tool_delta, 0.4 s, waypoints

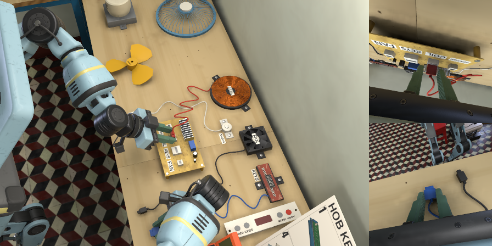R -70 1123 425, -64 76 -15, -24 -1 97, 23. L -46 1083 705, 73 65 20, -26 0 96, 29. Camera 1139, 0 82 57, 100 0 0

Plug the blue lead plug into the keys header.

R508500491500493500477 L503504484500507500500
